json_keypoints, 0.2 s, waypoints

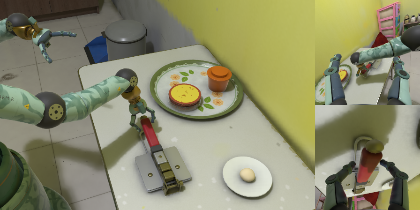R 532 -65 56, 25 -21 -94, 95 23 20, 40, tips 0 -26 96, 0 26 97. L 338 49 315, 57 -82 -8, -79 -51 -33, 83, tips 0 50 96, 0 -49 97. Camera 304 -750 795, 27 69 -67, 93 -36 1
{"right": {"points": [502.4, -39.0, 169.6, 503.5, -71.7, 50.3, 561.0, -57.7, 62.3], "thumb": [0.0, -25.6, 96.1], "index": [0.0, 25.7, 96.6]}, "left": {"points": [269.8, 147.4, 324.8, 297.1, 22.5, 298.2, 378.6, 75.6, 332.5], "thumb": [0.0, 49.7, 96.4], "index": [0.0, -49.4, 96.7]}}

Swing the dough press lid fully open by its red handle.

{"right": {"points": [503.2, -39.1, 167.5, 506.6, -71.3, 48.6, 559.8, -58.4, 59.7], "thumb": [0.0, -20.4, 96.1], "index": [0.0, 26.7, 96.6]}, "left": {"points": [269.7, 147.4, 324.7, 296.9, 22.5, 298.1, 378.5, 75.6, 332.4]}}
